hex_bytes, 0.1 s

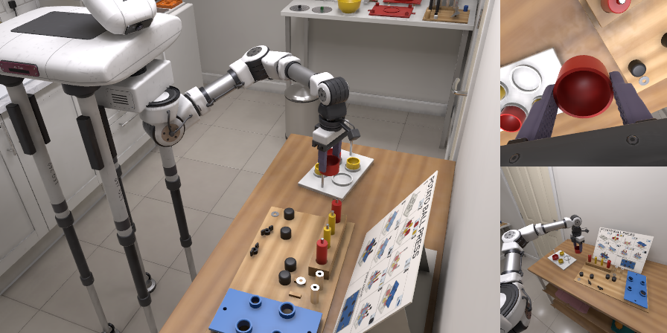R 179 787 1103, -1 100 0, -67 -1 -74, 56. Base. Camera 967, -3 58 81, 100 6 0

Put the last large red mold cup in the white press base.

7B66E7847800800800969800800800
